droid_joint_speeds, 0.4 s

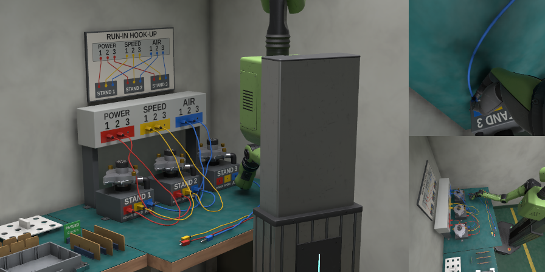R joints 24 4 69 -50 -145, 684 -246 42, 90 -38 -22, -5 40 -91, 1, tips 14 35 124, 16 58 125, 7 45 63, -11 44 55. Torso joints 714. Base. Camera -1447 896 733, 89 -40 -21, -41 -91 -1

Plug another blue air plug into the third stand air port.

[0.09, -0.01, -0.06, -0.17, -0.14, 1.00, 0.000, 0.000, 0.000, 0.000, 0.000, 0.000, 0.000, 0.000, 0.000, 0.000, 0.000, 0.000, 0.000, 0.000, 0.000, 0.000]
